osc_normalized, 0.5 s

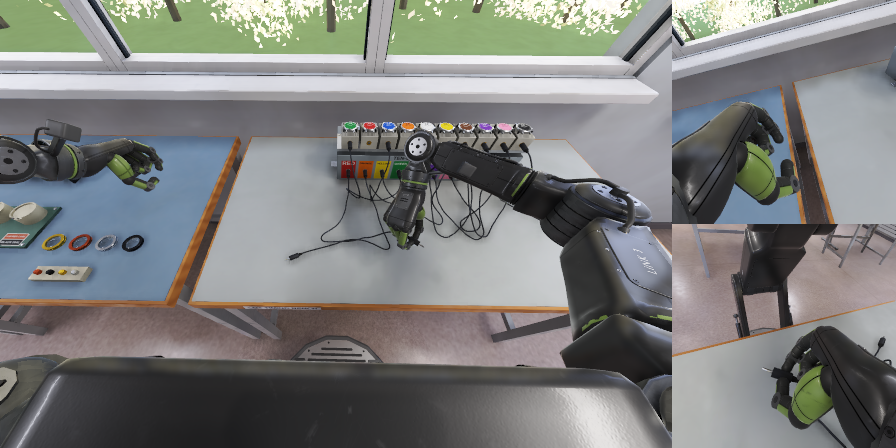R 373 -181 74, -27 -33 -91, -74 67 -2, 1, tips 18 35 106, 19 57 107, 7 45 62, -10 42 56, -22 42 51. L 468 416 193, 15 -40 -90, -98 -18 -8, 13, tips 17 -27 107, 17 -67 108, 6 -44 74, -10 -40 66, -21 -39 59. Base. Head 1 56. Camera 94 3 560, 56 1 -83, 2 -100 0

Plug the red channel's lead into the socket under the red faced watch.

[0.063, 0.033, 0.338, 0.007, -0.002, -0.581, 1.00, 0.000, 0.000, 0.000, 0.000, 0.000, 0.000, 0.000, 0.000, 0.000, 0.000, 0.000, 0.000, 0.000, 0.000, 0.000, 0.000, 0.000, 0.000, 0.000, 0.000, 0.000, 0.73, 0.000, 0.000, 0.000, 0.000, 0.000, 0.000, 0.000, 0.000, 0.000, 0.000, 0.000, 0.000, 0.000, 0.000, 0.000, 0.000, 0.000, 0.000, 0.000, 0.000]
